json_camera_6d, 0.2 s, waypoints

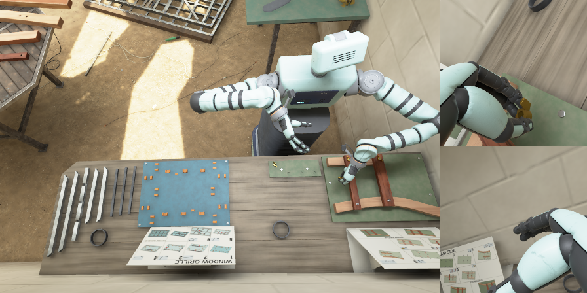R 309 -33 853, 93 31 20, -24 91 -33, 81, tips 13 -10 103, 18 89 104, 3 90 105. L 588 153 1176, 5 36 93, 36 -88 32, 9, tips 13 -26 104, 20 -48 105, 6 -48 105. Base. Camera 2136, -5 -36 -93
{"right": {"position": [0.309, -0.033, 0.853], "rotation": [0.286, -0.259, -0.923, -0.235, 0.914, -0.329], "gripper": 0.081, "thumb": [0.013, -0.010, 0.103], "index": [0.018, 0.089, 0.104], "middle": [0.003, 0.090, 0.105]}, "left": {"position": [0.588, 0.153, 1.176], "rotation": [-0.931, -0.323, 0.171, 0.362, -0.877, 0.316], "gripper": 0.009, "thumb": [0.013, -0.026, 0.104], "index": [0.020, -0.048, 0.105], "middle": [0.006, -0.048, 0.105]}, "base": [0.000, 0.000, 0.000]}

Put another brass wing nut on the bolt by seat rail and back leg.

{"right": {"position": [0.309, -0.032, 0.853], "rotation": [0.286, -0.259, -0.923, -0.236, 0.914, -0.329], "gripper": 0.081, "thumb": [0.013, -0.010, 0.103], "index": [0.018, 0.089, 0.104], "middle": [0.003, 0.090, 0.105]}, "left": {"position": [0.641, 0.175, 1.160], "rotation": [-0.998, 0.023, 0.050, -0.004, -0.936, 0.353], "gripper": 0.000, "thumb": [0.013, -0.032, 0.103], "index": [0.019, -0.045, 0.104], "middle": [0.005, -0.044, 0.103]}, "base": [0.000, 0.000, 0.000]}
